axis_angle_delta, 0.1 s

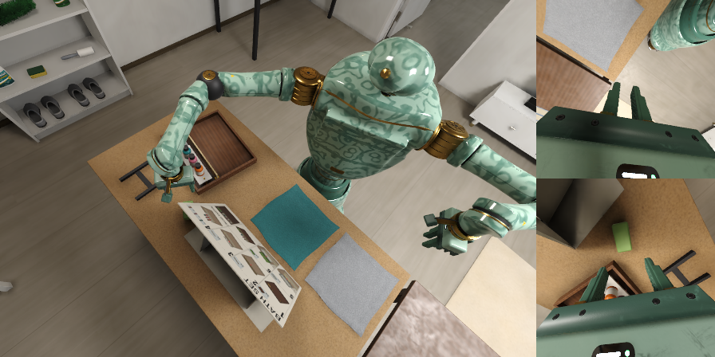R 533 -491 930, 0 0 -100, 60 -80 0, 64. L 399 284 1052, 0 0 -100, -100 1 0, 20. Base. Camera 779 -144 1745, -46 -10 -88, -39 91 10

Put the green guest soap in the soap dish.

right position: 2.0 1.4 -2.7; rotation: -0.03 -0.02 -1.00 1.8
left position: 0.0 0.0 0.0; rotation: -0.89 0.45 0.01 0.1
base: 0.0 0.0 0.0
